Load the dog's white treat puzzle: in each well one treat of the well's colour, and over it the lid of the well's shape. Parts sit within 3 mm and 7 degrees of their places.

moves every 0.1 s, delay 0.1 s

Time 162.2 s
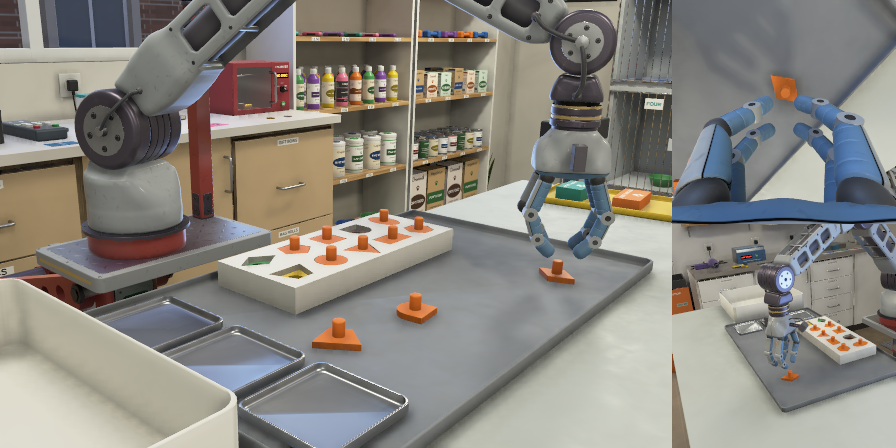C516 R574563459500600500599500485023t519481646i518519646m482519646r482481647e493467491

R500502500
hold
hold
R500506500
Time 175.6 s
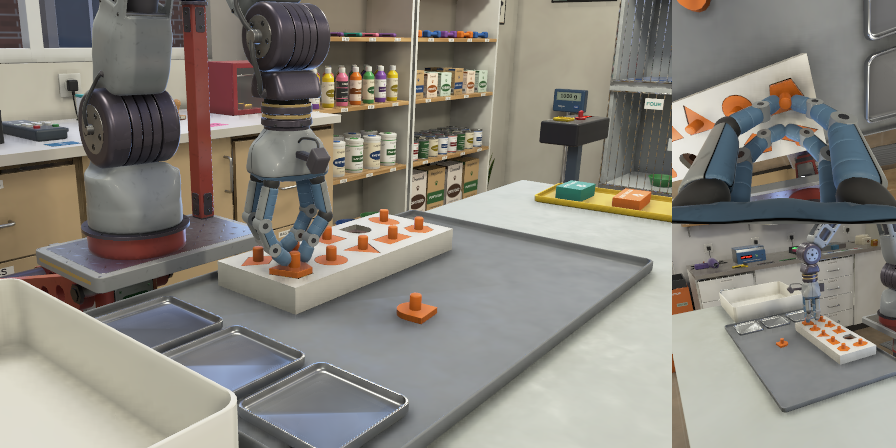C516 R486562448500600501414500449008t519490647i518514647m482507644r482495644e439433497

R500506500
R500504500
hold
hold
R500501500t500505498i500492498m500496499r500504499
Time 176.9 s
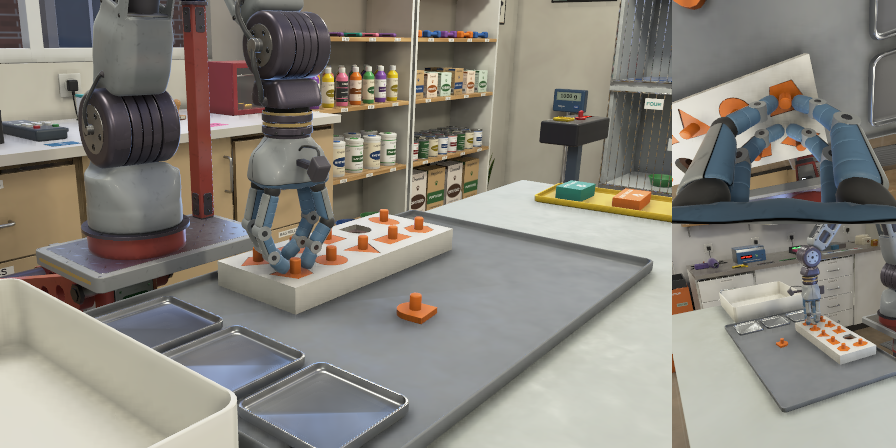C516 R486563448500600501414500449020t519483647i518519647m482513645r482490644e440434496

R506485498499500500500i500502500m500506502
R518485494i500499500r500495501
R531489489i500498500m500502501
R541494485
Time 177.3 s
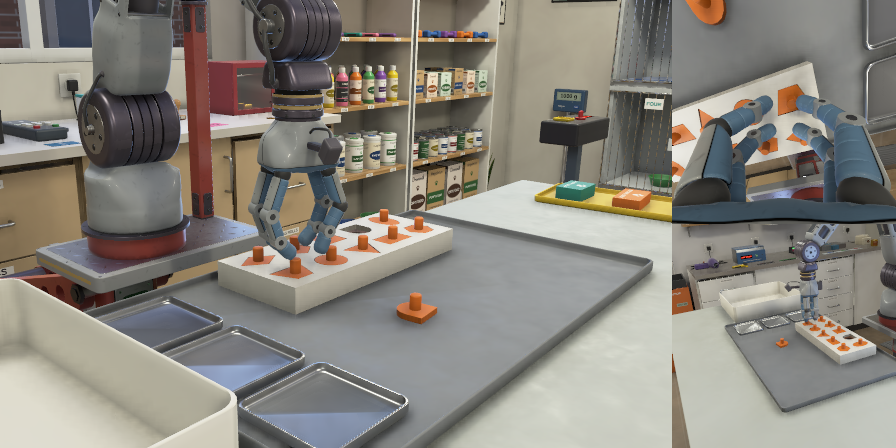C516 R493557446500600500414500449025t519480647i518521647m482518647r482482646e441434497

R547499484m500501500
R550501483
R548504484
R542509486
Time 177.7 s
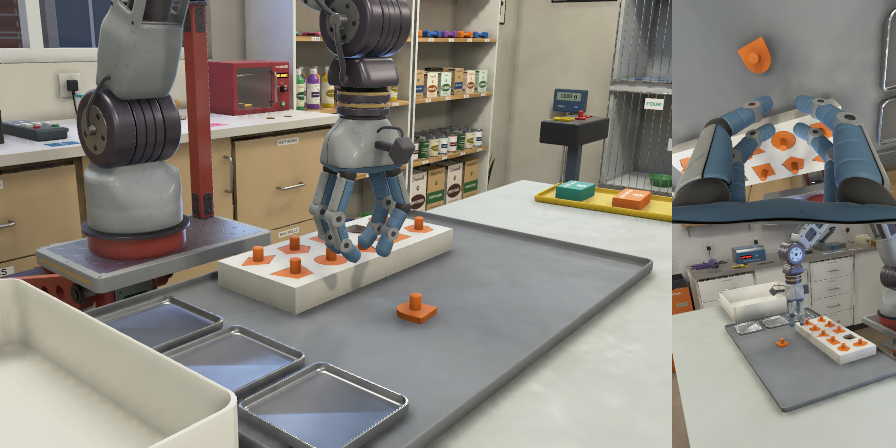C516 R512557439499600500414499449024t519480647i518520647m482519647r482481646e454440489

R531514489
R517517494
R506515498
hold
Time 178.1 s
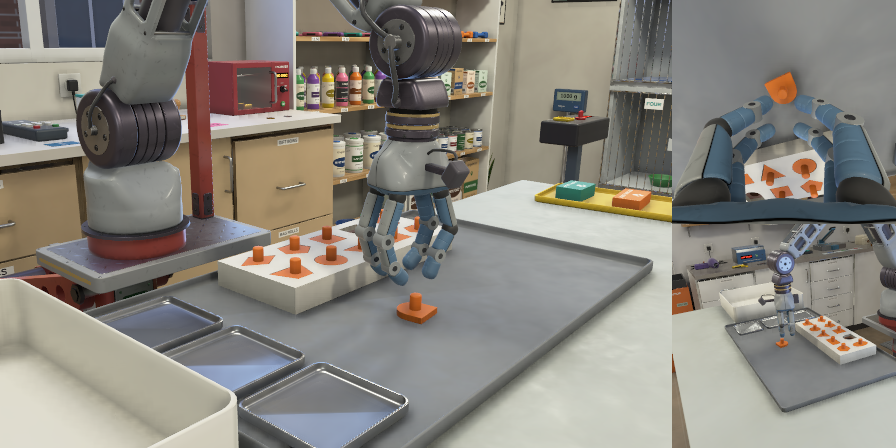C516 R521563436500600500414500449024t519480647i518520647m482519647r482481646e462446484

R500502500
hold
hold
R500506500
R500512500
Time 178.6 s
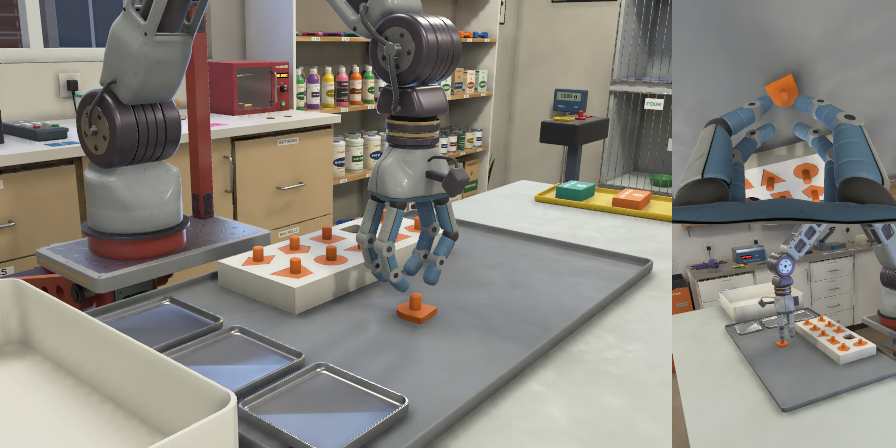C516 R521564436500600500414500449024t519480647i518520647m482519647r482481646e462446484

R500515500
R500512501
hold
R500502500
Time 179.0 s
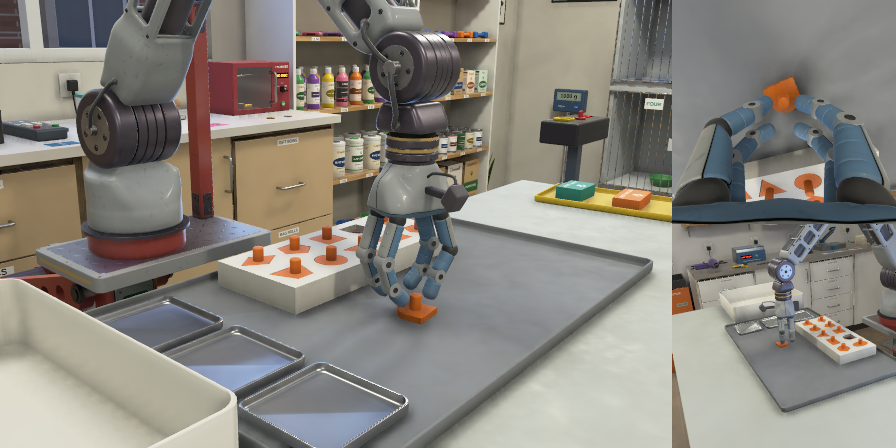C516 R521569436500600500414500449024t519480647i518520647m482519647r482481646e464448483

hold
hold
Rt500503500i500498500m500498500r500501501
Rt500506500i500495500m500495500r500504501
Ri500495500m500495500
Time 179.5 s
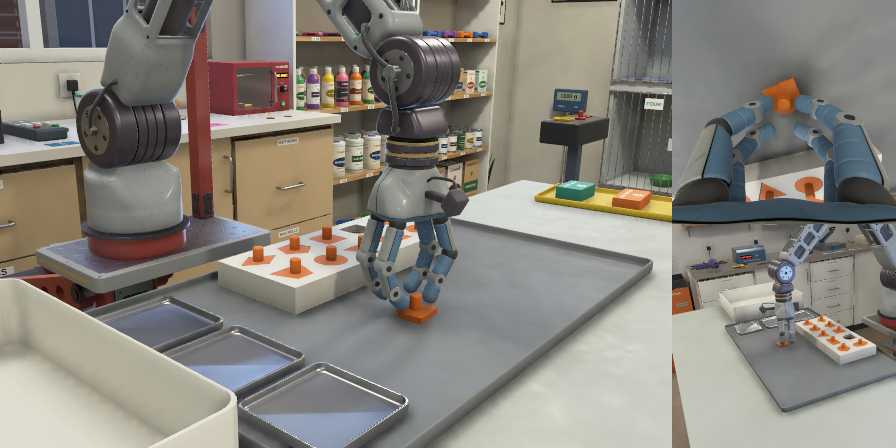C516 R521570436500600500414500449019t519483647i518518647m482518647r482482647e464448483

Rt500506500i500495500m500495500r500506500
Rt500505500i500495500m500495500r500506500
Ri500495500m500495500r500506500
Rt500503498i500495498m500496498r500504498
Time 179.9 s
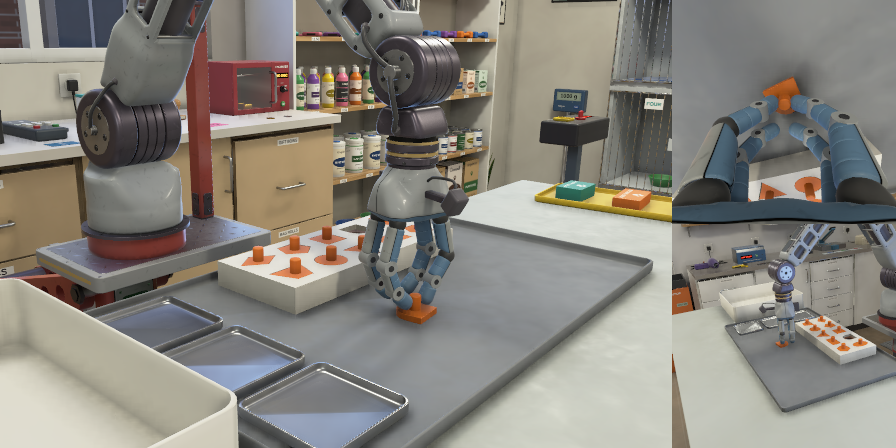C516 R521569436500600500414500449011t519488648i518515647m482512647r482488647e464448483

R500499500t500506496i500490495m500493496r500507496
R500492500t500510495i500486493m500490494r500510494
R499483501500499500500i500487494
R498472504500492500500m500493497r500507497
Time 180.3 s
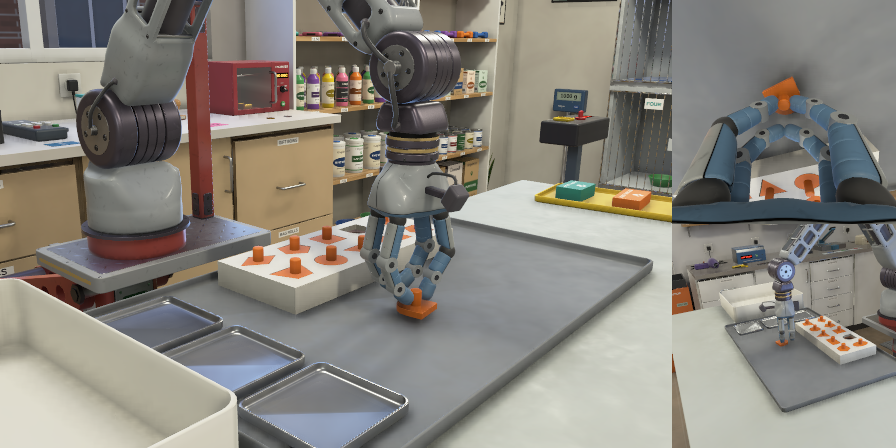C516 R521566436500600500414500448009t519488646i518513646m482506643r482494644e463446484

R496467507501484500500m500494498
R494471510501477500500
R493482511500472500500
R492491514500469500500
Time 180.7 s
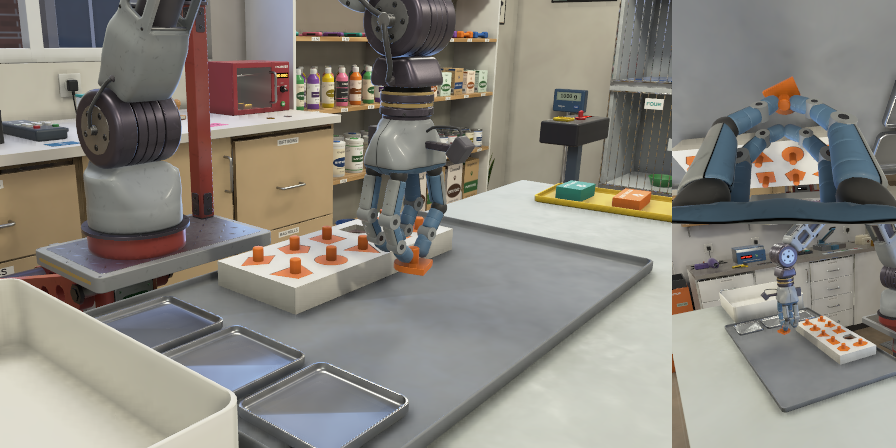C516 R519555440500600500434500425009t519488646i518513646m482506644r482494644e457441489

R492496516500469500500
R493498516500469500500
R493500516500469500500
R493500516500469500500
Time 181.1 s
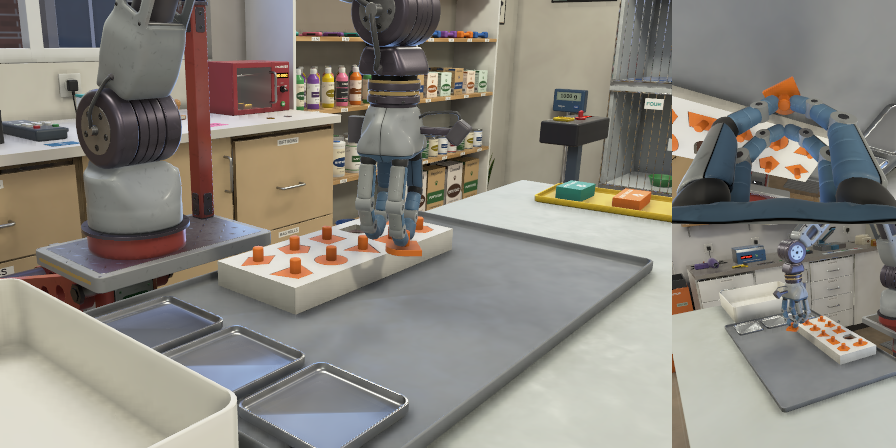C516 R516554446500600500473500404009t519488646i518513646m482506644r482494644e453439494

R494500516500469500500
R495500515501469500500
R495500515501469500500
R496500515500468500500
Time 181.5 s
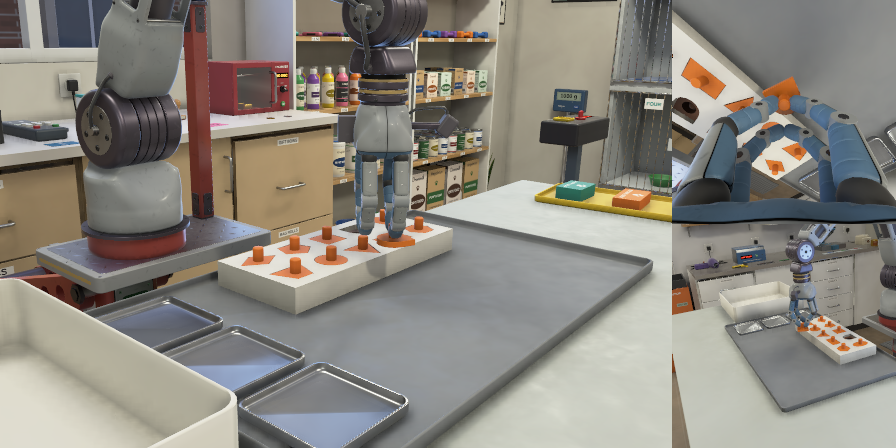C516 R513554453500600501518501402009t519488646i518513646m482506644r482494644e451437497

R496499516500468500500
R497500516500469500500
R497500517500469500500
R498500516500469500500
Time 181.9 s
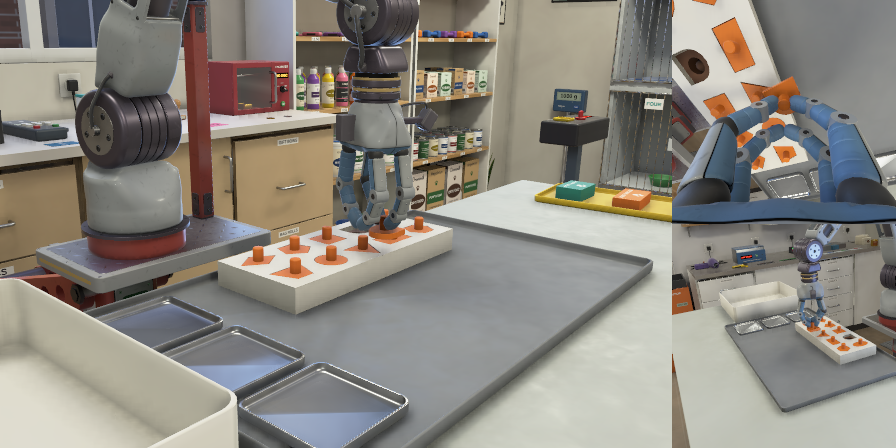C516 R512554460500600500559500419009t519488646i518513646m482506644r482494644e448435501

R498500517501469500500
R499500517501469500500
R499499518500469500500
R499500518500469500500
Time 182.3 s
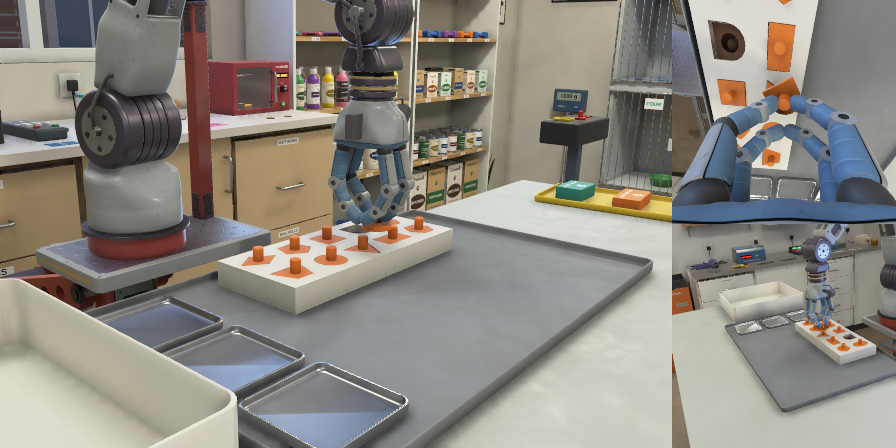C516 R511554467500600500588500453009t519488646i518513646m482506644r482494644e447434504

R500500519500469500500
R500500519500469500500
R500500520500469499500
R500500520501469499500
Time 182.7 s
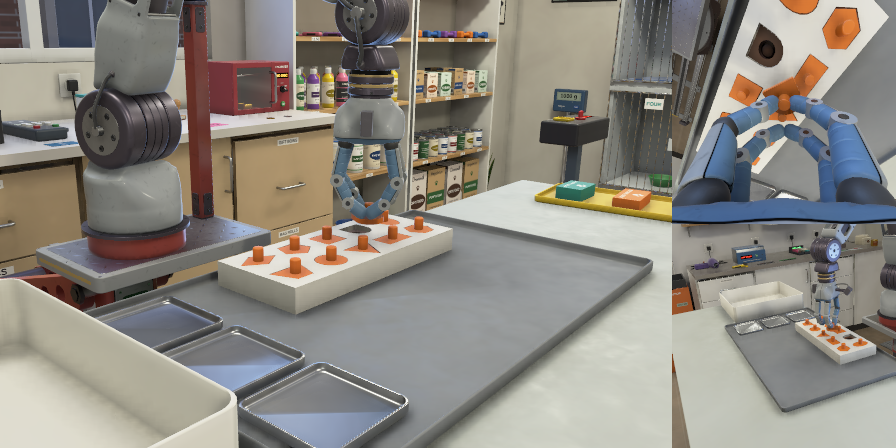C516 R511554475500600500600500497009t519488646i518513646m482506644r482494644e445433508

R499501521501469500500
R499505524500472500500
R498509525500476500500
R498512518500485500500
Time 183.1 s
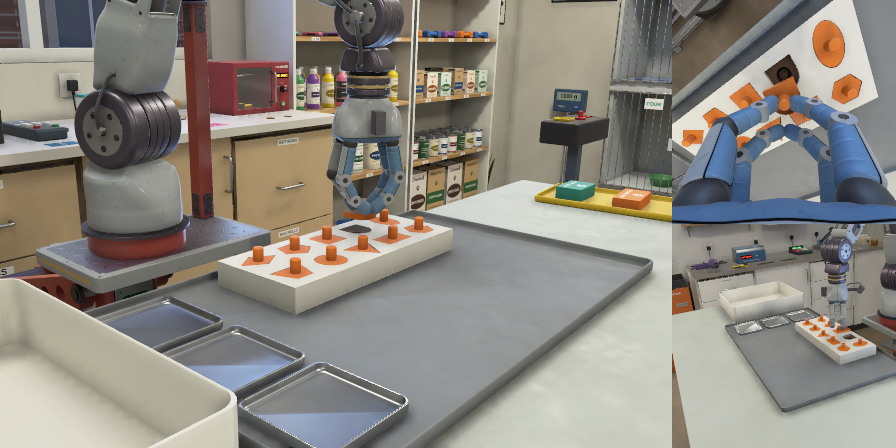C516 R511556485500600500593500536009t519488646i518513646m482506644r482494644e444432511

R499513509500494500500
R499510503
hold
hold
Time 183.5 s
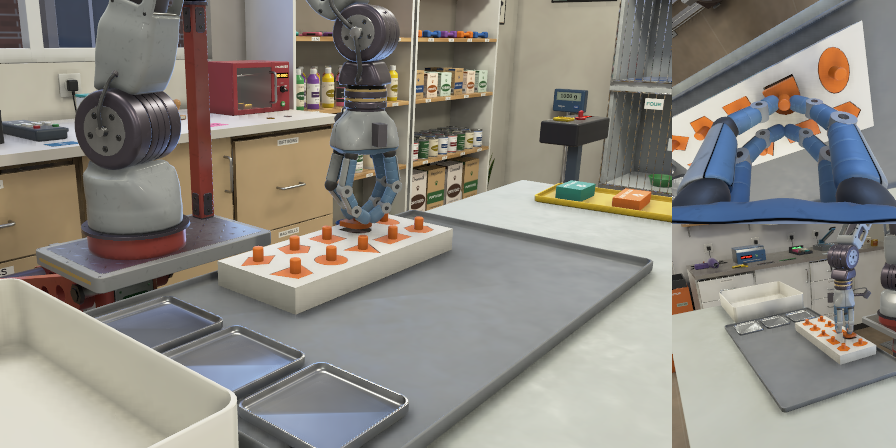C516 R510560487500600500591500541009t519488646i518513646m482506644r482494644e446433511

hold
R500502500500501500500
R499504500499502500500
R499505500
R500505500
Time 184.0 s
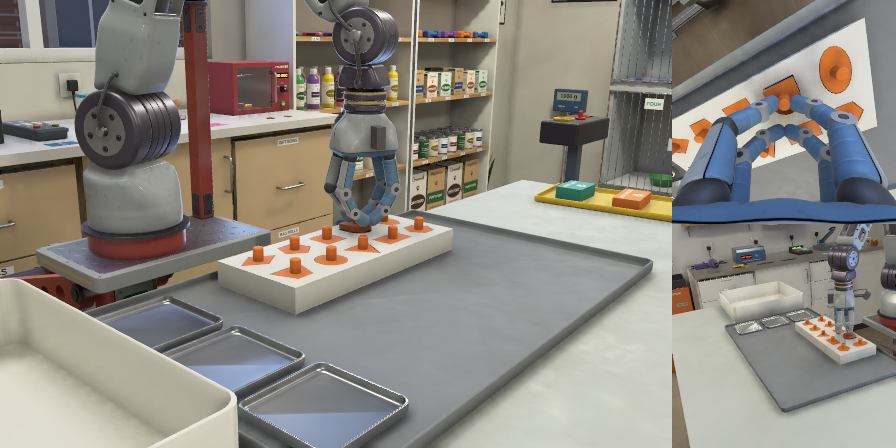C516 R510561487500600499592500540009t519488646i518513646m482506644r482494644e446433511

R500506500
R500505500
R500504499
hold
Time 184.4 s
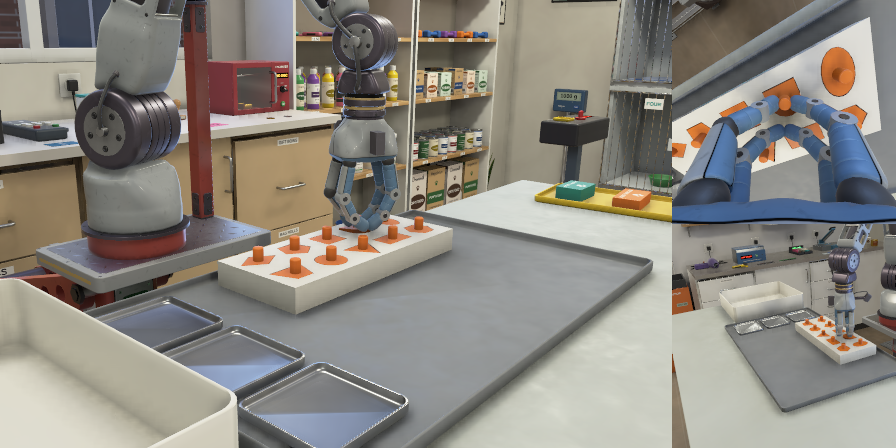C516 R510563487500600499592500540009t519489646i518513646m482506644r482494644e448433510

hold
hold
Rt500505498i500493498m500497499r500503499
R500501500t500501500i500499500m500499500r500501500
Rt500499500i500501500m500501500r500499500
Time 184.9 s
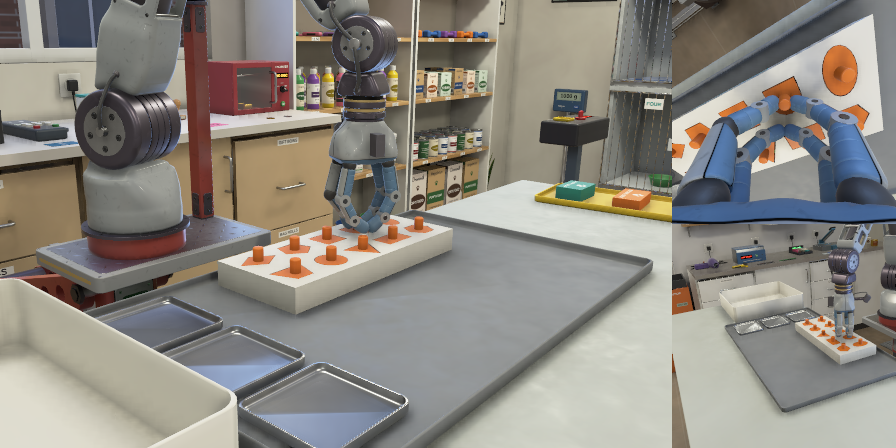C516 R510563487500600499592500540009t519489646i518514646m482506644r482494644e448433510

hold
Rt500499500i500501500m500501500r500499500
Rt500499500m500501500r500499500
R500499500
R500494500t500496500i500504500m500504500r500497500
R500486500t500492500i500507500m500510501r500490501
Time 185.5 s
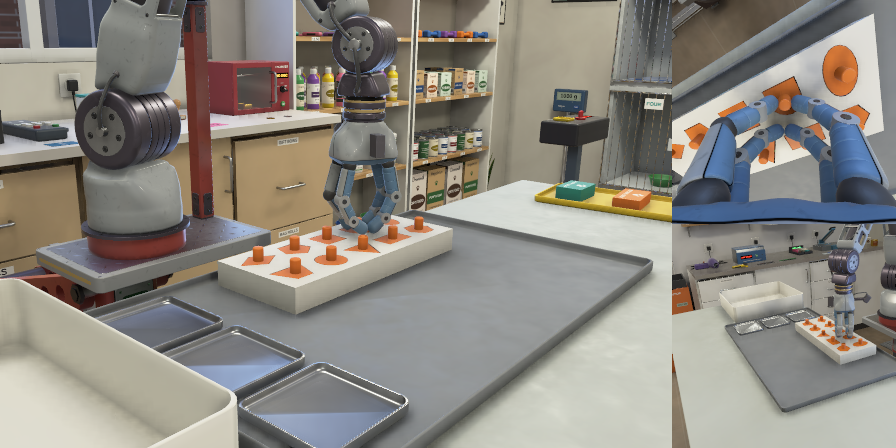C516 R510563487500600499592500540014t519486647i518516646m482508644r482492644e447433510

R501473499501498500500t500490500i500511500m500514502r500486502
R501460497501495500500t500489500i500512500m500516502r500483502
R501453492500490500500t500489500i500513500m500516501r500484501
R501453486500485500500t500488500i500512500m500515501r500485501
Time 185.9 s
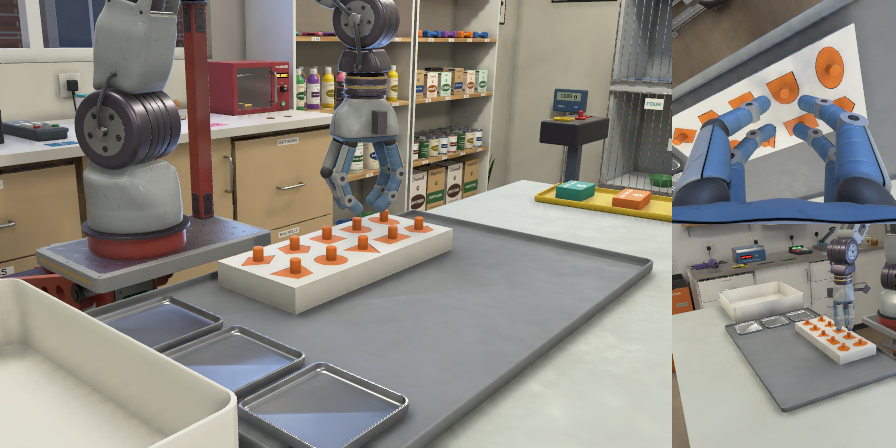C516 R510550486500600500590500544037t519475647i518527647m482523646r482477646e438430513

R502456479500483500500t500489500i500511500m500513500r500487500
R503459473500483500500i500507500
R504463468500483501500i500503500m500505500
R504468465500484501500
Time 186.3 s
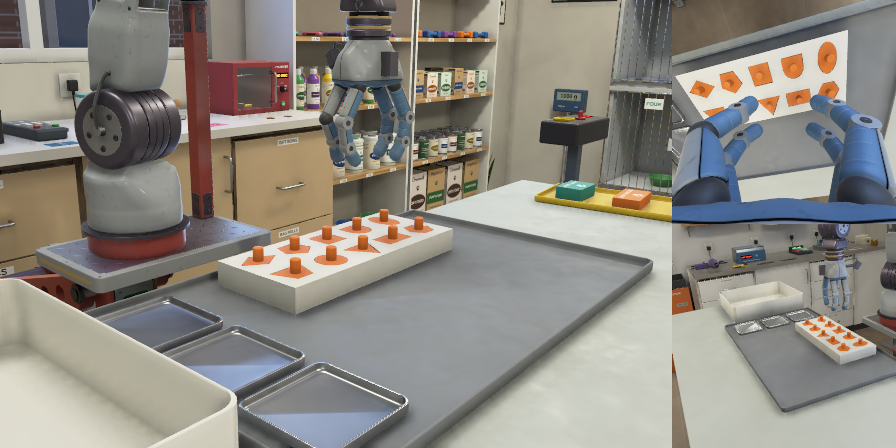C516 R511532477501600500577499564060t519463647i518539647m482537646r482463646e434430513

R504477470500488500500i500499500
R503486478500494500500
R502494488
R500498495499499500500
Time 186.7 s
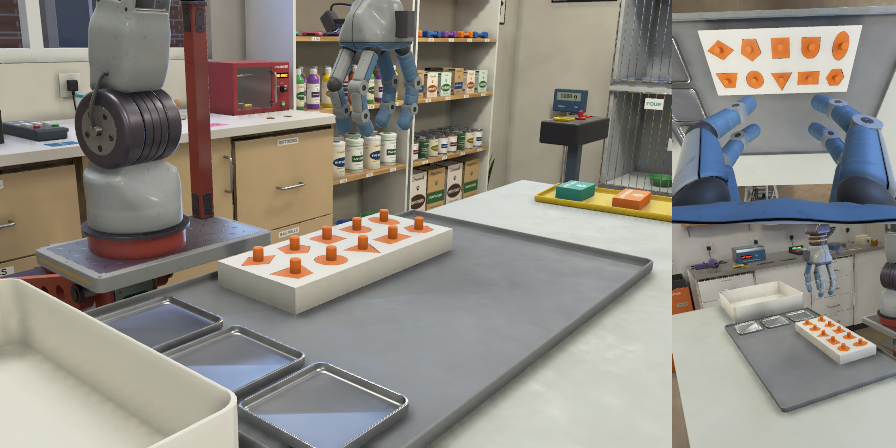C516 R512523466500600501567499575060t519462647i518538647m482538646r482462646e436430510

hold
R500500501500500500500
hold
hold
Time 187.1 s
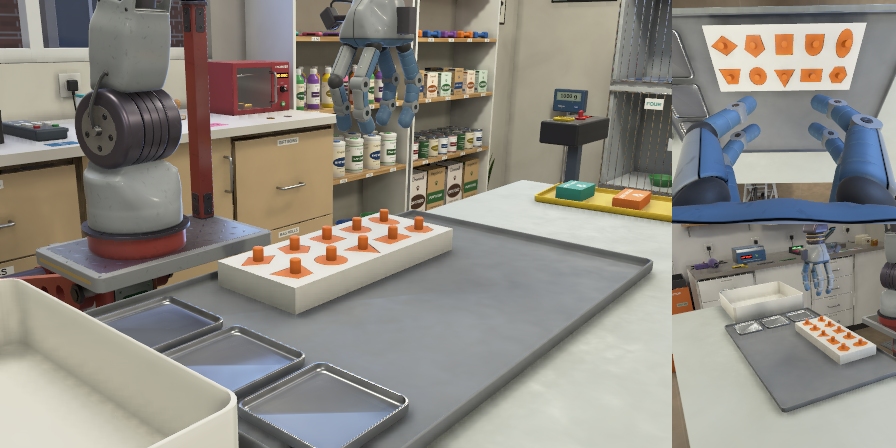C516 R512523465500600500566500575060t519462647i518538647m482538646r482462646e436430511

hold
hold
hold
hold
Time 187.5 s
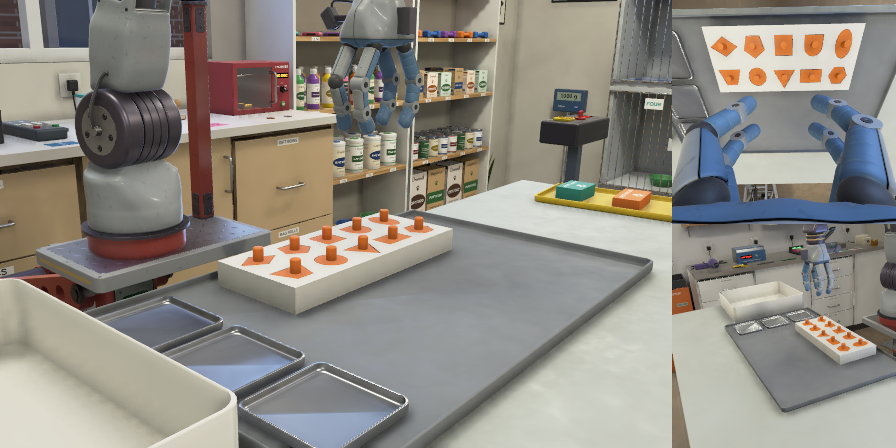C516 R512523465500600500566500575060t519462647i518538647m482538646r482462646e436430511

hold
hold
hold
hold
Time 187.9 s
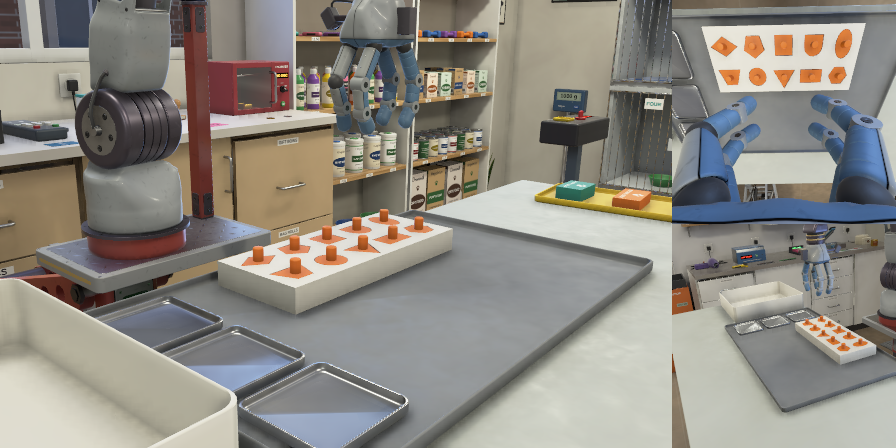C516 R512523465500600500566500575060t519462647i518538647m482538646r482462646e436430511

done
